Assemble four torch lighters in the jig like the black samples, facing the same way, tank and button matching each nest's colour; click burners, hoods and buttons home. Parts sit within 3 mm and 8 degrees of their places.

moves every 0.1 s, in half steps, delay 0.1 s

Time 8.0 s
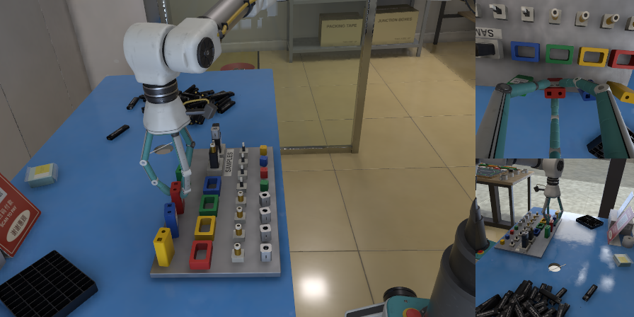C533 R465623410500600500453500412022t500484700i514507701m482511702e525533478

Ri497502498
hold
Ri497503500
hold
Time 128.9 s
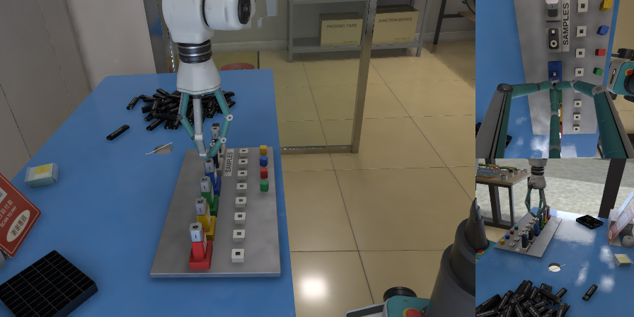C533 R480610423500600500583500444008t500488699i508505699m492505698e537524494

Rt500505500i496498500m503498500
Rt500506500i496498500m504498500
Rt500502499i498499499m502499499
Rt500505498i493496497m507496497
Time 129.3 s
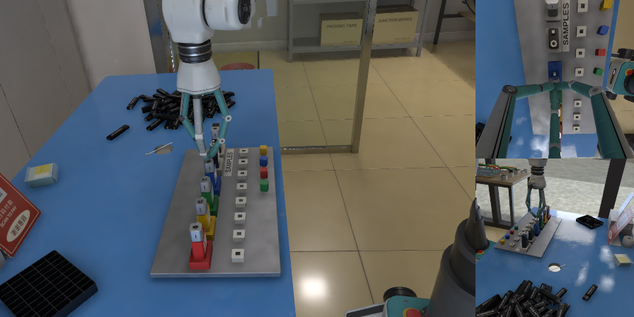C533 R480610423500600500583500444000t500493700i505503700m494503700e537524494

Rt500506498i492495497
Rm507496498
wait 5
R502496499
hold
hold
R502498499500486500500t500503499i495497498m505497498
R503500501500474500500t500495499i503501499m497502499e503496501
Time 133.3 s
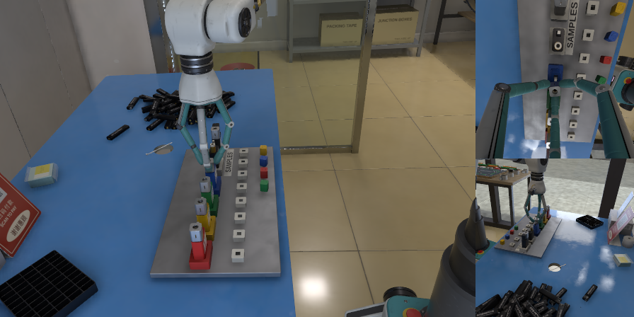C533 R480616424500600499585500448020t500484700i514508700m485509700e538527495

Rt500501500i499499500m501498500
Rt500499500i501500500m500501500
Rt500499500i501500500m499501500
Rt500498500i502501500m498501500
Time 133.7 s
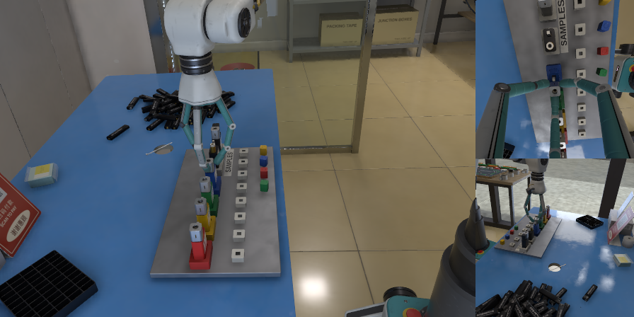C533 R480616424500600500578500438022t500483700i515508700m485510700e537527494

Rt500498500i502501500m498501500
Rt500496500i504503500m497502500
Rm498501500
hold
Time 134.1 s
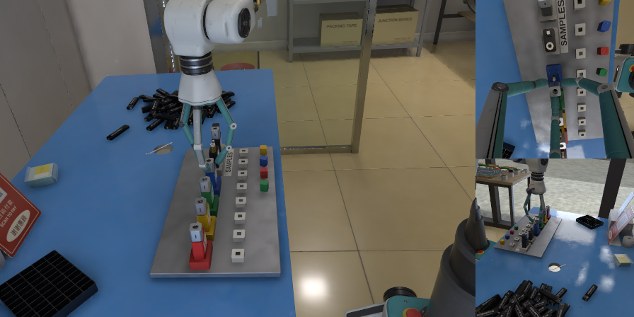C533 R480616424500600500578500438030t500479700i518511700m481512700e537527494

hold
Rm500499499
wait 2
R502486499
R503474497t500504499i497498499m502499500
R502464495t500509499i492495499m507496500
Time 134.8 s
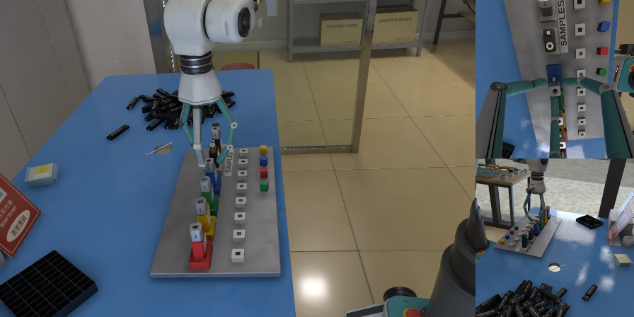C533 R481615424500600500578500438031t500478700i519511700m481511699e537527494

R504464492t500502500i498499500m501499500
R502474493t500505499i493496498m507496498
Rt500501500i499499500m502499500
Rt500504501i497498501m503498501
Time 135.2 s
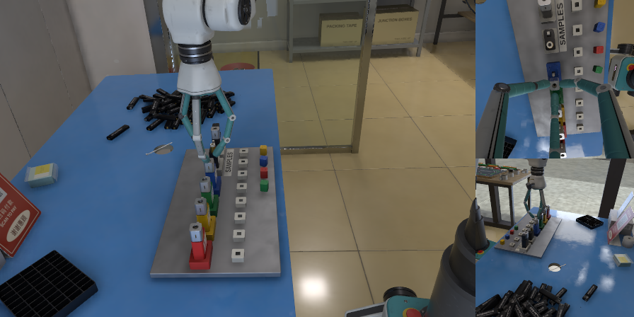C533 R481610423500600500578500438016t500485699i512507698m488507698e537524494

R501496497t500503501i498499501m502499501
Rt500505500i496498500m504498500
Rt500506500i496497500m504497500
Rt500505500i496498500m504498500
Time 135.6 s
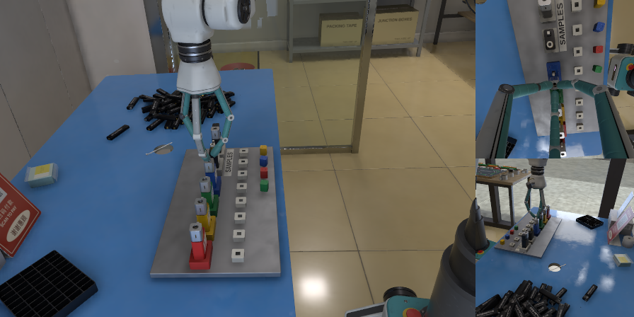C533 R481610423500600500578500438008t500490700i509505699m491505699e537524494

Rt500505500i496498500m504498500
Rt500505500i496498500m504498500
Rt500501500i499499500m501499500
Rt500506497i494496497m506496497
Rt500506497i493496497m507495497
Rt500506498
Ri494496498m506496498
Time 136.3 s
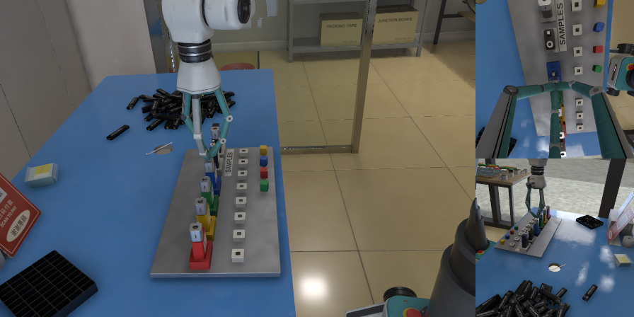C533 R481610423500600500578500438000t500496700i505504700m495504700e537524494

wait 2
R501506497
R501518497
R504536499
R506546498
R508542499t500508497i491494496m509494496
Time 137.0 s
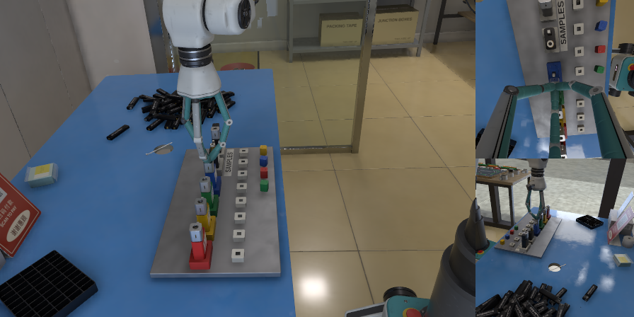C533 R480612423500600500578500438000t500496700i505504699m495503700e537525494

R506538500t500514495i483490493m517490493
R504516500t500518493i478487490m522487490e501502502
R501494497i479487491e500490500
R501480485
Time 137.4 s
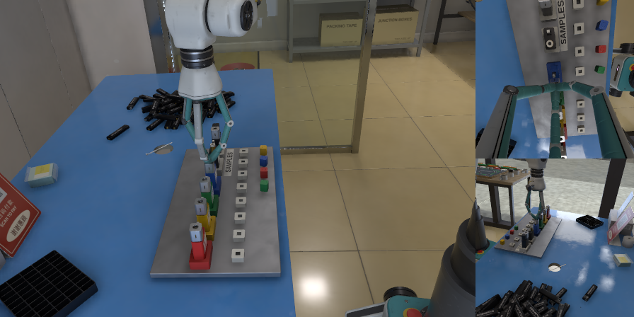C533 R481613423499600500578501438000t500497698i504504698m496504698e537526494

R500470466
R500470436
R500478415
R500494415
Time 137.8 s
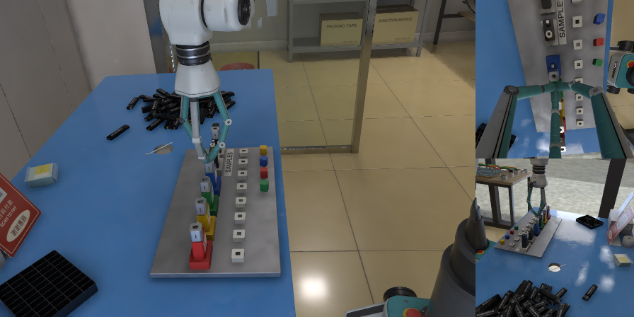C533 R480609417500600500578500438000t500497699i504504699m496504699e535524491

R501506427
R500516455e481506471
R502524476
R504538492t500509497i489492495m511492495
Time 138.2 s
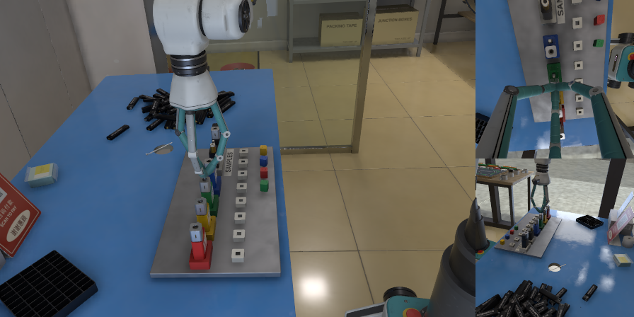C533 R480610407500600500578500438000t500497699i504504699m496504699e529524483

R507546497t500503499i495496498m505496498
R506542500i495497498m504497498
R504536500t500509497i488493496m511493496
R503516501t500515495i481488492m519488492
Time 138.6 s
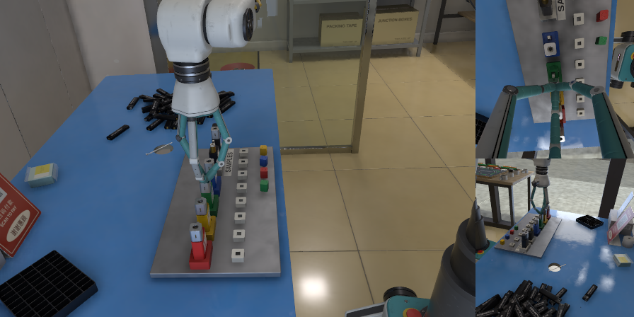C533 R480613406499600500578501438000t500497698i504504698m496504698e529526483

R501494497t500517494i479487491m521487491
R498480484
R500470466
R500468436e476484458
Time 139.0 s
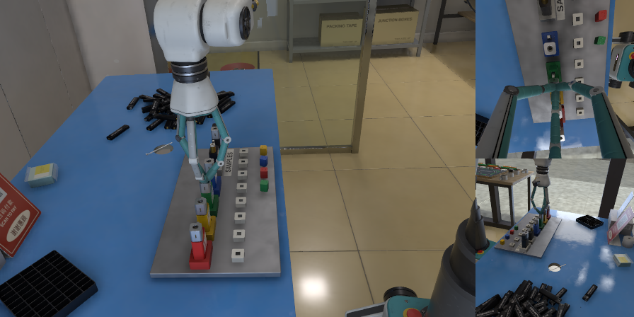C533 R480612405501600500578500438000t500497699i504504699m496504699e528526482

R499476417e471484445
R499494417
R501508427
R502518454
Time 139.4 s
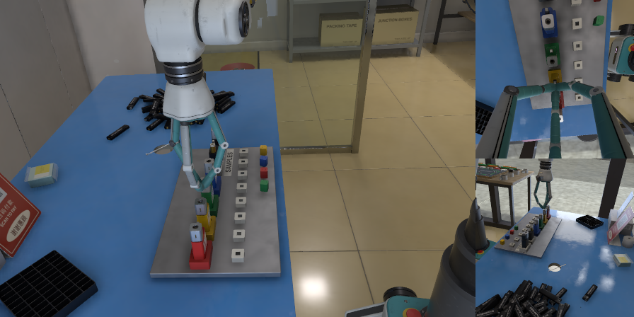C533 R479609393500600500578500438000t500497699i504504699m496504699e524523474

R502524476
R504538492t500513495i483489492m517489492
R506546498t500504499i494496498m506496498
R506542500t500503499i496497499m504497499
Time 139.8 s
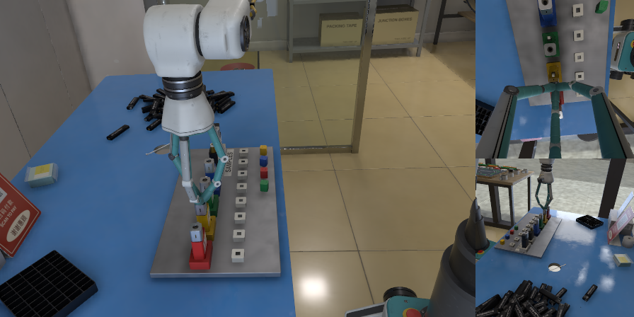C533 R479612389500600500578500438000t500497699i504504699m496504699e521525469

R506538500t500509497i488493496m511493496
R503516501t500515494i481488491m519488491
R501494497t500516494i480487491m520487491
R499480485i479487491
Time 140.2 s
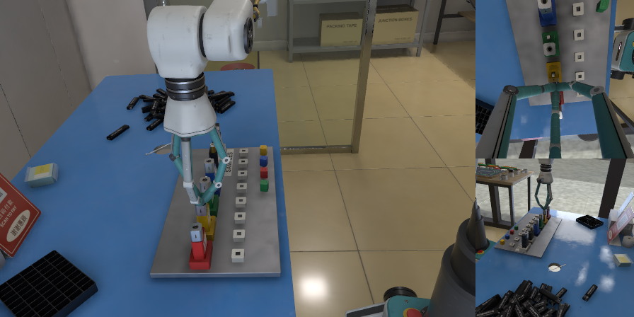C533 R480613389499600500578500438000t500497698i504504698m496504698e521526469

R498470467e492482478
R499468439e483482455
R500478419m521487490e478488436
R501494416e477500434
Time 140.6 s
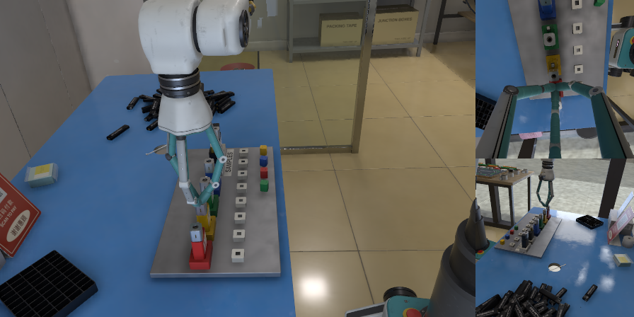C533 R479609383500600500578500438000t500497699i504503699m496503699e520524466

R499508428e483508442
R502516452
R502524476
R504536492t500514495i483489492m517489492
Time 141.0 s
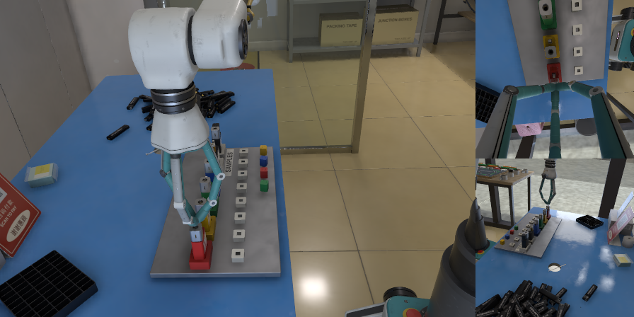C533 R479611373500600500578500438000t500497699i504503699m496503699e517525456

R506548500t500505499i494496498m506496498
R506542500t500503499i496497499m504497499
Rt500509496i489493495m511493495
Rt500515494i481488491m519488491
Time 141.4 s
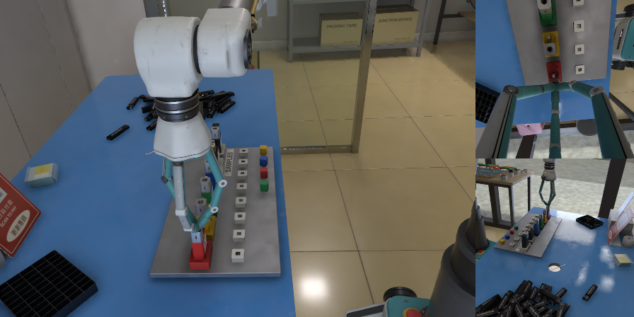C533 R479613372499600500578501438000t500497698i504504698m496504698e516527455

Rt500516494i480488491m520488491
R505538502501500497500t500517494i479487491m521487491
hold
hold
R504514500
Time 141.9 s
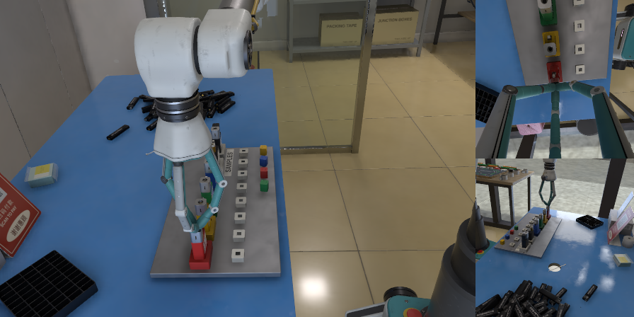C533 R479613372499600499578501438000t500497698i504504698m496504698e516527455

R503492501t500516495i480487492m520487492
R509476512501494497500t500508497i488492495m512492495
R519464527500486500500t500493500i503500499m497500499e511474536
R535468555500474500500t500484501i513506501m487506501e523474566
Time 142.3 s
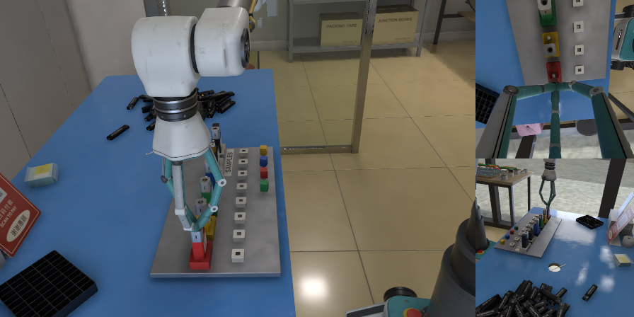C533 R479612372500600500579500438000t500497699i504504699m496504699e516527455

R552488581500464500500t500485501i513507501m487507501
R563514600500452500500
R568530609500444500500
R571538610502438499500
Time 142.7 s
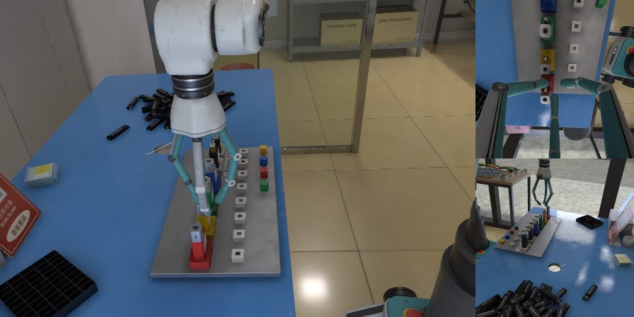C533 R485610384500600500588500453027t500480699i517510699m483510699e521524468

R571540610502434499500e561516607
R569542611502434499500e569514606
R569542611502436499500e574516602
R568542607499442498500e581518598
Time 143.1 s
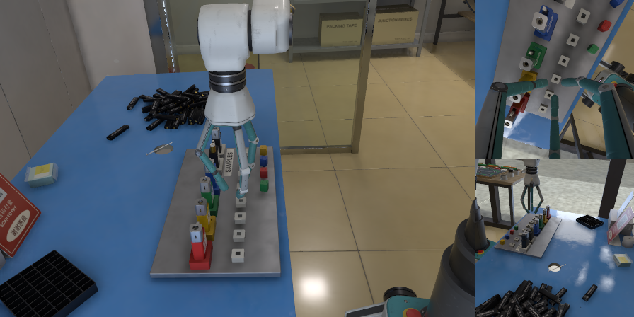C533 R496616402499600500599501487028t500479699i518510699m482510699e531527486

R566544602501448497500
R554542582502460499500
R542538561500472500500
R526526535
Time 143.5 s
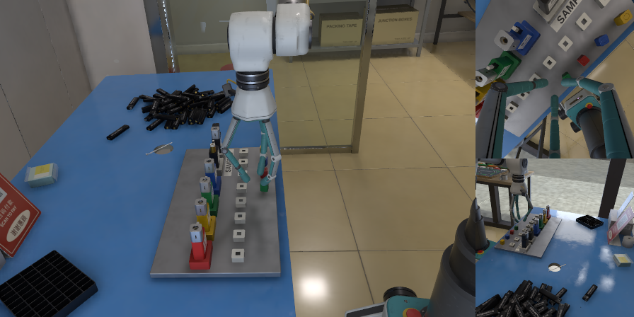C533 R507623419500600500598500517028t500479699i518510699m482510699e543530501

hold
R506504504502498499500
hold
R501498497
